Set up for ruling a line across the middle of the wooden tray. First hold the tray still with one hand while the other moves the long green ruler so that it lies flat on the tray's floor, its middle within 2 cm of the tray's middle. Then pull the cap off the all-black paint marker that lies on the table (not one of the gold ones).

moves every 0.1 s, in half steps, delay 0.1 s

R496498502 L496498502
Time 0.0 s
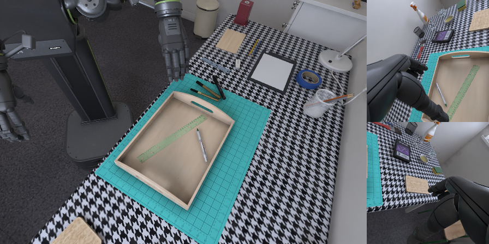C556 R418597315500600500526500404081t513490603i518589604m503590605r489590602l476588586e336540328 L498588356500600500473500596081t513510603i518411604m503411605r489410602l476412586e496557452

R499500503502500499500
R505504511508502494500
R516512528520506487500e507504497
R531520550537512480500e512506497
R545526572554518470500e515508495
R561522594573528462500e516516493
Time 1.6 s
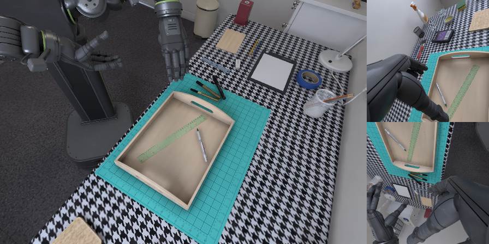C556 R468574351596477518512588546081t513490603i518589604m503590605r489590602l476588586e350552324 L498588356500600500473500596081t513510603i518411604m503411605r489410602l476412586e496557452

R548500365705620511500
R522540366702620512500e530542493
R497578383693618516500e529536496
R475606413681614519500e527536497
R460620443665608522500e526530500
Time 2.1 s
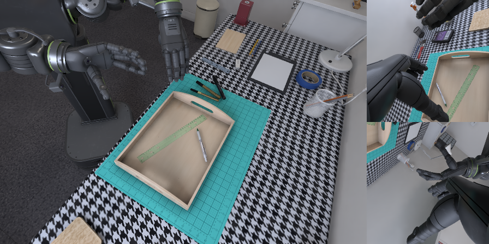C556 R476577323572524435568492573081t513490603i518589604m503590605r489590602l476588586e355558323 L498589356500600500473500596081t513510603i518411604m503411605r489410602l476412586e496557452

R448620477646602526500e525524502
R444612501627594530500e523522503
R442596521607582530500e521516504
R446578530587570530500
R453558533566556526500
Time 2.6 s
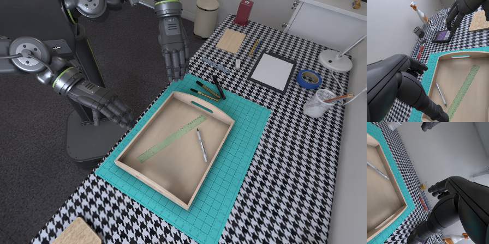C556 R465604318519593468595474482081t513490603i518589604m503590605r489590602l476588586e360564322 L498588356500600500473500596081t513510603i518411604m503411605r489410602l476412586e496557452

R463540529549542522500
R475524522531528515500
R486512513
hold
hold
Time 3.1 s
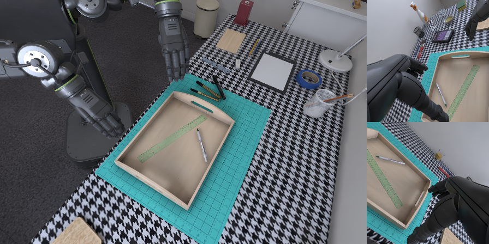C556 R457613324500600500587499450081t513490603i518589604m503590605r489590602l476588586e361566323 L498588356500600500473500596081t513510603i518411604m503411605r489410602l476412586e496557452

hold
hold
hold
R495496502
hold
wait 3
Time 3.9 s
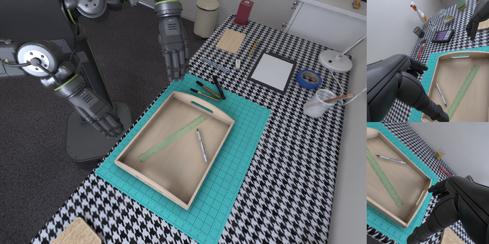C556 R457613324500600500586500450081t513490603i518589604m503590605r489590602l476588586e361566323 L498588356500600500473500596081t513510603i518411604m503411605r489410602l476412586e496557452

R503510503t500505501i500495501m500495500r500495500l500497502 L500520496500494500500t500496501i500505501m500505500r500505500l500503502
R506520504t500510501i500490501m500489500r500489500l500492504e513520501 L504546485500486500500
R513536505t500511501i500487501m500488500r500488500l500491504e520540500 L508578474500478500500i500506501m500505500r500505500l500503502
R516544506t500511500i500490500m500489500r500489500l501491504 L511600465499472498500t500494500i500505500m500505500r500505500l500504502
R520556506t500505500i500499500m500499500r500495500l501496502e523550503 L513616459499468498500t500494500i500505500m500505500r500505500
R520562506500500500500t500501500i500500499m500499500r500499500l500497501e526564504 L514624457497466499500t500495500i500504500m500505500r500505500l500503502
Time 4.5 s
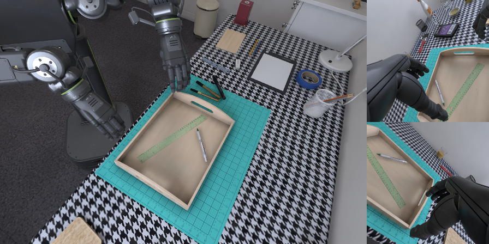C556 R459618325500600500586500450062t513502605i518575606m503577605r490577602l476579590e364571323 L499599352500600501463499593075t513505604i518419606m503417605r490416602l476416588e498558449

R518564507t500502500i500499500m500499500r500499500e524566505 L515626459497464499500t500495500i500504500m500505500r500505500
R516562506t500508500i500496500m500496500e519568505 L513626459497464499500t500494500i500504500m500505500r500505500l501503501
R511558506t500502500i500498500m500498500 L512622467499464498500i500504500m500505500r500505500l501505502
R507552506t500503500i500497500m500499500r500499500e507552506 L508614474499466498500t500495500i500504500m500505500r500505500l500506501
R502544504t500497500i501500500m500499500l500499500 L504596485499470498500t500495500i500504500m500505500r500505500l500505501
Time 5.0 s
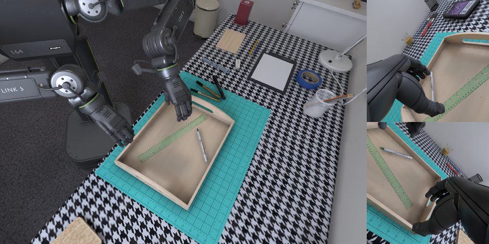C556 R463632326500600500587500450053t513508605i518573605m503574605r490574602l477576591e368585324 L503629342500600500439500579057t513495604i518426605m503426605r490425602l477424591e508580434

R497536503t500498500i500501500 L499578494499476498500t500495500i500504500m500505500r500505500l500505500
R496522502i500501500 L497548499t500495500i500504500m500505500r500505500l500505500
R496510502l501499501 Lt500496500i500505500m500505500r500505500
L498506501t500496500i500505500m500505500r500505500l500504500
Rl501500500 Lt500496500i500505500m500505500r500505500l500504500
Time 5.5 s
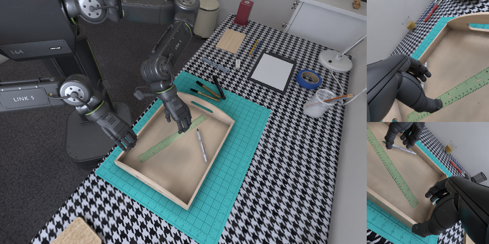C556 R463639326500600500586500450055t513506605i518573605m503573605r490574602l477575592e368589324 L503641341500600500429500571043t513489604i518433605m503433605r490433602l477432592e508591431

Rl500501500 Lt500496500i500505500m500505500r500505500l500504500
Lt500496500i500505500m500505500r500505500l500504500
Lt500496500i500506500m500505500r500505500l500504500
L496496502t500496500i500506500m500505500r500505500l500504500
Lt500496500i500506500m500505500r500505500l500504500
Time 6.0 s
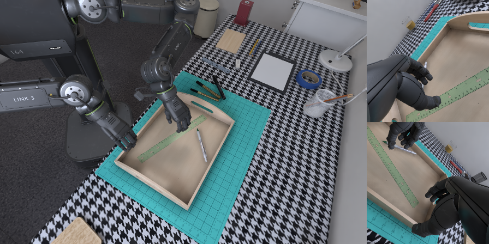C556 R463639326500600500586500450055t513506605i518573605m503573605r490574602l477575592e368589324 L504642341500600500429500571029t513483604i518441606m504441605r490441602l477439592e508591431

Lt500496500i500506500m500505500r500505500l500505500
Lt500496500i500506500m500505500r500505500l500505500
Lt500495500i500506500m500505500r500505500l500505500
Lt500495500i500506500m500505500r500505500l500505500
Lt500495500i500506500m500505500r500505500l500505500
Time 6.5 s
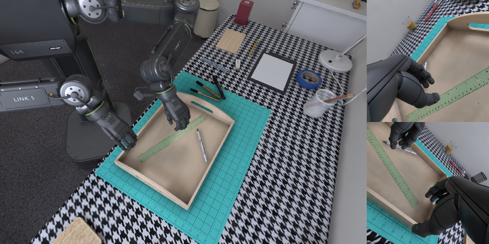C556 R463639326500600500586500450055t513506605i518573605m503573605r490574602l477575592e368589324 L503641341500600500429500571014t513477605i518450606m504449605r490449602l477446592e508591431

Lt500495500i500507500m500505500r500505500l500505500
Lt500495500m500505500r500505500l500505500
Ri500499500 Lt500495500i500504499m500505500r500505500l500506500
R498516501t500504500i500495500m500495500r500495500l500496500e502524504 L499502503t500495500m500504500
R498540501l500496500e501546506 L499510503t499495500
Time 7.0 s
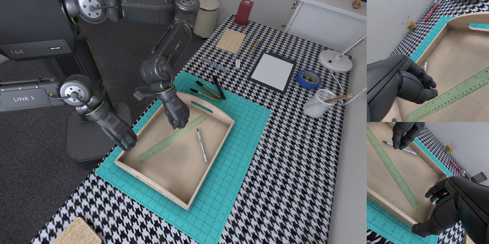C556 R463639326500600500586500450054t513506605i518573605m503573605r490573602l477575592e368590324 L503641341500600500429500571000t513469605i518458605m504457606r490456602l477455592e508591431

R496564502t500504500i500495500m500495500r500495500l500497500e500560509 L502520504500498500500t500494500
R496576502t500504500i500495500m500495500r500495500l499501499e499572513 L502530504t500495498i500503499m500501499
R496572502t500504500i500495500m500495500r500495500l499502498e498570516 L502534504t501491496i499506498m500502498
R498562501t500504500i500495500m500495500r500495500l499504499e497554514 L499538503t501494498i499504499m500502499
R498542501t500504500i500495500m500495500r500495500l500506498 L499538503t500496499m500501500
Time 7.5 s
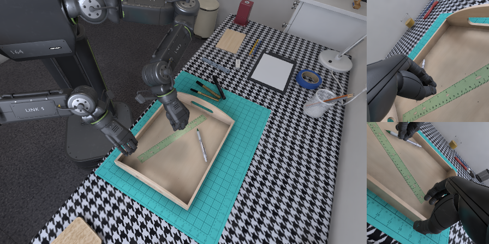C556 R463651326500600500586500450041t513512605i518565605m503565605r490566602l477569593e368601326 L504646341500600500429500570000t513465604i518458605m504459605r490458602l477456592e508593431

Rt500504500i500495500m500495500r500495500 L499538503
Rt500505500i500495500m500495500r500495500 L499534503
Rt500504500i500495500m500495500r500495500l500501500 L498530501i500503499
Rt500505500i500495500m500495500r500495500 L496524502498500501500
Rt500505500i500495500m500495500r500495500 L498520501
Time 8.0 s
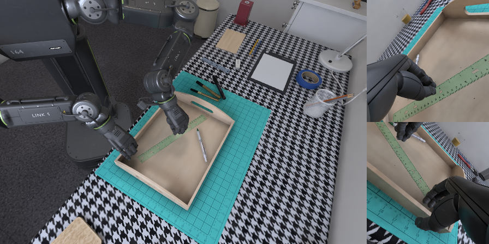C556 R463656326500600500586500450026t513518605i518556605m504557605r490557602l477576591e368605327 L504655341500600500429500570000t512466605i517458605m503459605r490458602l477456592e507597430

Rt500505500i500495500m500495500r500495500 L498514501
Rt500505500i500495500m500495500r500495500
Rt500504500i500495500m500495500r500495500
Rt499505500i500495500m500495500r500495500
Rt499505500i500494500m500494500r500495500
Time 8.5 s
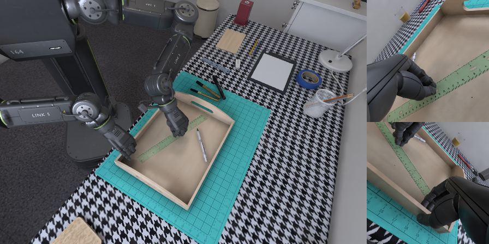C556 R463656326500600500586500450011t513525605i518549606m504549606r490550602l477575592e368605327 L504657341500600499429500570000t512466605i517458605m503459605r490458602l477456592e507598430

Rt500505500i500494500m500494500r500494500
Rt500501499i500496499m500499499r500494500
Rt501507497i499496498m500498498r500498499
R496500502t501514495i499494497m500498498r500497499 L496504502
Rt502518494i499495497m500497498 L496508502
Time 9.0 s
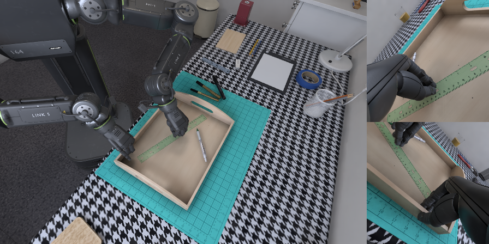C556 R464656326500600500587500450005t512527605i517543606m503545605r490544603l477575592e368605327 L504657341500600499429500570000t512466605i517458605m503459605r490458602l477456592e507598430

Ri500495497r500498499 L497512503
Rt502518494i500494497m500496499r500497499 L499512503
Rt502517494i500494497 L498512501i500502499
Ri499494497 L498512501t501496498
L498498501t501493498i500504499
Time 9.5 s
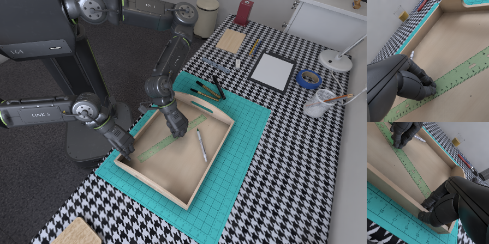C556 R463656326500600500587500450003t513528605i518543606m503544605r489544603l476575592e368605327 L504660341500600499429500570000t512466605i517459605m503459605r490458602l477456592e507600430

Lt502487495i499506497m500503498
Lt502485494i499508497
hold
hold
hold
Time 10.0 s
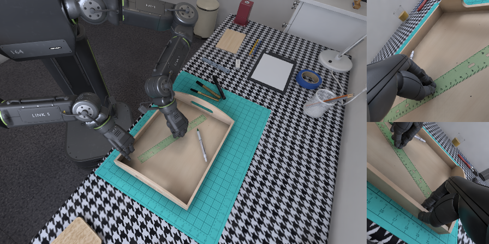C556 R463656326500600500587500450003t512528605i517543606m503544605r489544603l476575592e368605327 L504660341500600499429500570000t511463604i517458605m503459605r490458602l477456592e507600430

Lt503487495
L498498501t502492497i500505498m501502499
Rt501516495i500494497r501496498 L499500498t501498499i500502499m501500500
L503502492t501498499
L505504487i500501500m500501500
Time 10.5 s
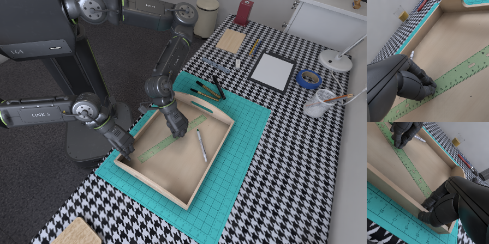C556 R463656326500600500587500450003t512528605i517543606m503544605r489544603l476575592e368605327 L504660341500600499429500570000t511465604i518459605m504459605r490458602l477456592e507600430

L510504483
L511504480t502490496i500503498m500502499
L513502479t503485494i499507497m500503498
L511502480
L511500480t503486495
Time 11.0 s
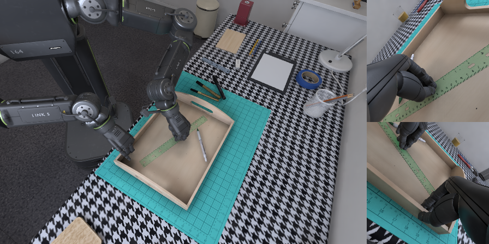C556 R463656326500600500587500450003t512528605i517543606m503544605r489544603l477575592e368605327 L507660337499600500429500570000t512464603i518459605m504460604r490458602l477456592e506605427

L508500483t502489496m500504499r500504500l500503500
L506502489t502495499i499505498m500503500l500504500
hold
Lt502494498
hold
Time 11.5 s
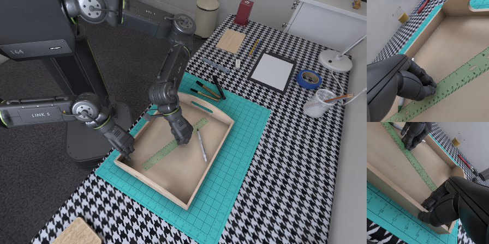C556 R463656326500600500587500450003t512528605i517543606m503544605r489544603l477575592e368605327 L508660334500600499429500570000t512465604i518459605m503461605r490462602l477460592e505607426

hold
Rt500511497i500498499m500498499r500498499 L496474502t502494498i499504499m501500500r500499500l500499500
Rt500503500i500499500m500499500r500499500 L498446501t501503500i500495501m500492501r499490501l498491502
Rt500499500i500501500m500501500r500501500l500501500 L500410504t501517501i501484502m499477503r499481501l497481502
R496494502t500499500i500502501m500502500r500502500l500502499 L504394509t501523500i501476500m500475500r500476500l499475500
R496476502t500498500i500502501m500503500r500503500l500502499 L515406529t500520500i500479500l502481499
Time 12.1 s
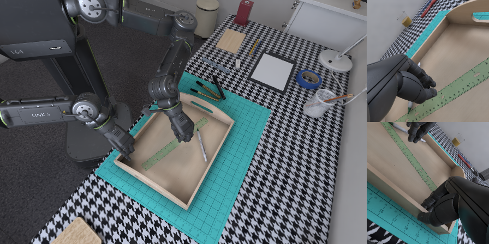C556 R463656326500600500587500450006t512526605i517544606m503545605r489544603l476576591e368605327 L509651334500600499429500570013t513474605i518451607m503446607r489448603l474447594e506604426

R496450502i500504501m500503500r500503500l500503499 L526428543i499486498m500490498r501492499
R495424498t500494499i499509500m500508500r500508500l500507497 L522460541i499493499r500494499l502494499
R492412491t500490499i500515499m500511500r500516501l499511495 Li500497499m500498500l501497499
R482422473t501486499i500517499m500515500r499517500l500508496 Lr500496500
R474444457t501487500i501516499m500513500r500511500l501506497
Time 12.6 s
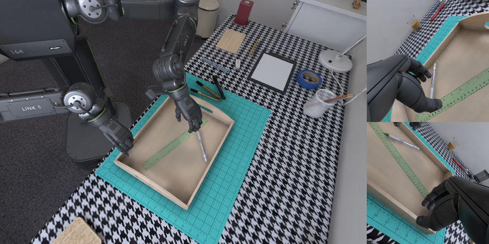C556 R462642324500600500586500450030t512516604i517559606m503558605r489560603l476583588e367599324 L512639341500600499429500570045t512490604i518433605m503432605r489432602l477430592e508586432

R478468464t500493500m500510500r500508499l501505497 L498498501
R485486480t500499500r501505499l501502499
Ri500501500l500503499
hold
Rl500501499
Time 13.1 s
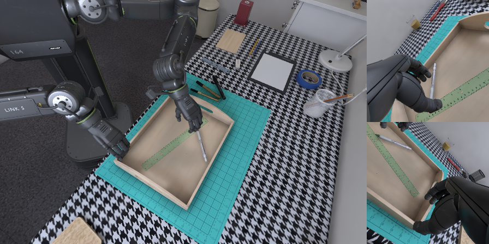C556 R460639320500600500587500450045t513510604i517568605m503568605r490568602l477586587e364597323 L512639341500600499429500570045t512490604i518432605m504432605r489431602l477430592e508586432

Rl499500500 L498498501
Rl500499500 Lt500502501i499496501m500504499r500501500
Rl500499500 Lt500508501i498490501m500515491r500513496l501506500
Rl500499501 Lt500515500i496484500m501527476r501527483l503522494
Rl499499500 Lt500517498i496484498m501526464r502532463l505534478
Rl499499501 Lt500513498i497490497m502514470r502520460l504529462
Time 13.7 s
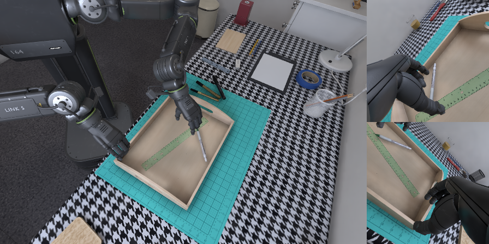C556 R460639320500600500586500450045t513510604i517568605m503568605r490568602l477582589e364597323 L512639340500600499429500570054t512503605i514415605m504459581r490460583l480454585e508586432

Rl500498501 Lm501505482l502514467
Rl500498501 Lm500501493l500502481
Rl500496502
Lr500500499
Rt500498500i500503500m501497499r500499500 Lr500500499
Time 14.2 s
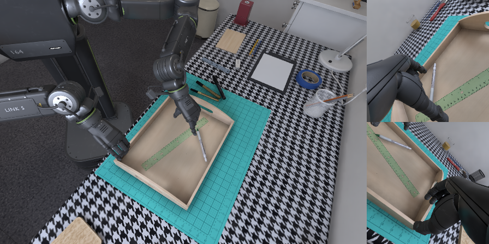C556 R460639320500600500586500450045t513510604i517568605m503568605r490568602l476578591e364597323 L512639340500600499429500570059t512510603i513415605m505464563r492466556l482468551e508586432

Rt500492501i498510501m501482490r500487496l501492502
Rt500484500i497515500m501472474r501474483l504472499
Rt500482499i496515499m501475466r502468463l506457481
Rt500487498i497511498m501489472r501480461l504465462
Rm501496486l502485464
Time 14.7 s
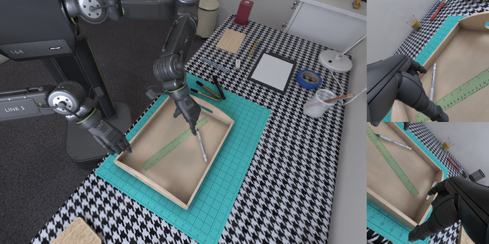C556 R460639320500600500586500450058t513491604i514587605m505537571r491534567l482533572e364597323 L512639340500600499429500570059t512510603i513415605m505464563r492466556l482468551e508586432

Rm501498494r501499492l500500480
Rm500499495r500500498l500502493
Rt500502501i500497501r500500497l500501496 L501498506500498500500t501498501i500502500l501500499
R493496494499496498500t500508501i500492499 L513496525500494500500t501492501i500508496
R487492486498492496500t500511498i499488492 L528496549500486500500t500490498i500510491
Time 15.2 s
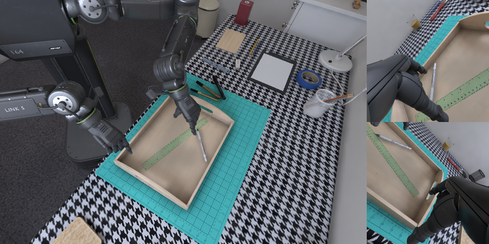C556 R460639319500600500587500450056t512491604i513583606m505536562r492534556l482533550e363597322 L513639341499600499428500569054t513509604i513419606m505464563r492466556l482468550e508584433

R481488476499486492500t500512494i500489489e472496486 L545494574502476499500t500489493i500509488
R476486469497480488500i500490488 L558494593502466499500t500492494i501508489
R472484460496476486500i501491493 L565492605500458500500i501510494
R469482455498474486500i500497497 L570494609500454500500t503504492i501510497
R464482448498474486500t499496489i500497499 L570494611500454500500i500506499
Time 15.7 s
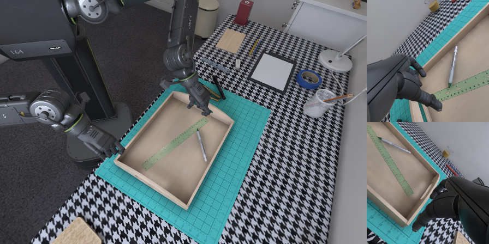C556 R456636313506600498592493461030t513509607i513566592m505536562r492534555l482533550e357597320 L524638357500600499415500553031t513493605i514435592m505463563r492466556l482468550e504563438

R463480444498472486500t499500488 L570494611502454499500t499500489i500505500
R463480444496472486500t500508491 L570494611502454499500t500492493
R463482446496472486500t500501500i500497500 L570494609502452499500t501489496i500503500
R465482450496474486500t500503501i501495499m500500498r500500498l500500499 L570494609502452499500t501489498
R468484453498474486500t500502498i500501500m500501500r500501500l501500500 L570498609502452499500t501496499
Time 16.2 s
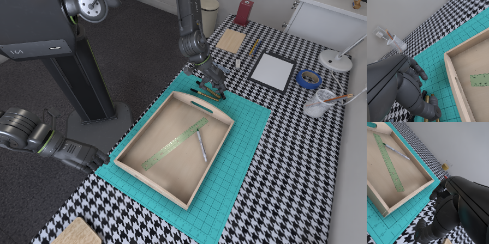C556 R448632301518598499597483483027t513510594i514562591m505536562r492534555l482533550e344598317 L541638383499600499402500518019t513484591i514442592m505464563r492466556l482468550e496549446

R471484458498474486500t500501496m500500501r500500501l500500501 L567510604504454498500t500499500
R472486462498472486500t500500497r500500501 L561526595502454499500t500499500
R477488467496474486500t500502499i500501500 L547546578502454499500t500501500i500501500
R479490472496474486500 L535558559502456499500t500497499i500504499m500500499r500500499
R483492477497480488500 L520560537504464498500t500499500i500501500r500499500
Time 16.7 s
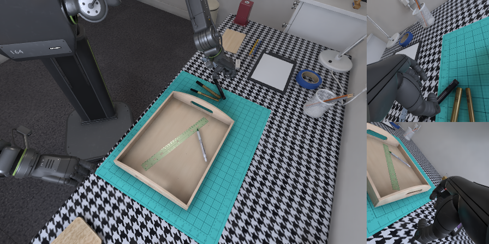C556 R443629292527596501596473502025t513513590i513565591m505536563r492534556l482533550e341602317 L553644402500600499401499484016t514482590i514443591m505464562r492466555l482468550e496551447

R486492482499484492500 L512550523502474499500t500496499i500503499r500500499
R489494490 L505532511502486499500t501499500i500498500m500500501r500500501
R494498496499496498500
hold
hold
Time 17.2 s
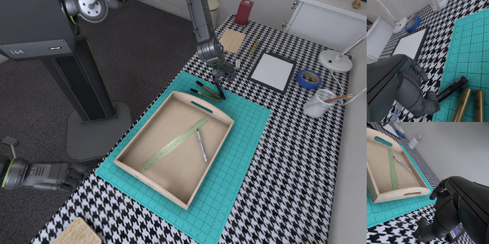C556 R442629290531595503595469509024t513514590i514565591m505536563r492534556l482533550e341604317 L555651405500600500404500473014t514480590i514442591m505464563r492466556l482468550e499556445

hold
L498516496
L498534495
L498550495
L498556495
L499552498
